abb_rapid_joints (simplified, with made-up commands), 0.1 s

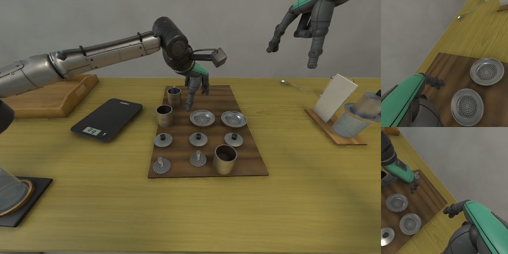R joints 133 59 -84 96 93 -80 20, 598 -229 417, 0 0 -100, 94 34 0, 96, tips 15 -8 124, 24 102 125, 6 102 125, -10 40 66, -21 39 60. L joints 115 23 -88 82 75 -63 33, 659 -23 256, 0 0 -100, -87 49 0, 96, tips 15 12 123, 23 -105 125, 6 -107 125, -10 -41 66, -22 -39 60. Torso joints 100. Base. Head 0 24. Camera 239 0 526, 73 0 -69, 0 -100 0
T_ROB_R: MoveAbsJ [133.0,58.6,-83.7,96.3,93.1,-79.6,20.1], v10, fine, tool0;
T_ROB_R: g_MoveTo 95.6;
T_ROB_R: Set_thumb [15.2,-8.5,124.1];
T_ROB_R: Set_index [24.0,102.2,125.5];
T_ROB_R: Set_middle [5.9,102.0,125.3];
T_ROB_R: Set_ring [-10.1,40.2,66.2];
T_ROB_R: Set_little [-21.4,38.8,59.6];
T_ROB_L: MoveAbsJ [114.7,22.8,-87.6,81.8,74.8,-63.4,33.4], v10, fine, tool0;
T_ROB_L: g_MoveTo 96.0;
T_ROB_L: Set_thumb [15.1,12.0,122.6];
T_ROB_L: Set_index [23.5,-104.8,124.6];
T_ROB_L: Set_middle [6.0,-106.6,125.2];
T_ROB_L: Set_ring [-9.8,-40.8,65.5];
T_ROB_L: Set_little [-21.6,-39.3,59.7];
Set_torso [99.6];
Set_base [0.0,0.0,0.0];
Set_head [0.0,23.9];

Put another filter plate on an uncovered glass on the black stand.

T_ROB_R: MoveAbsJ [133.1,58.5,-83.6,96.3,93.2,-79.7,20.2], v10, fine, tool0;
T_ROB_R: Set_thumb [15.2,-8.2,124.3];
T_ROB_R: Set_index [24.1,102.4,125.9];
T_ROB_R: Set_middle [5.8,101.9,125.3];
T_ROB_R: Set_ring [-10.1,40.1,66.5];
T_ROB_R: Set_little [-20.7,38.8,59.1];
T_ROB_L: MoveAbsJ [112.8,19.8,-89.7,79.3,72.7,-59.8,34.6], v300, fine, tool0;
T_ROB_L: Set_index [23.5,-105.6,124.2];
T_ROB_L: Set_middle [5.9,-106.9,125.1];
T_ROB_L: Set_ring [-9.9,-40.8,65.6];
T_ROB_L: Set_little [-21.4,-39.3,59.7];
Set_base [-0.1,0.1,0.0];
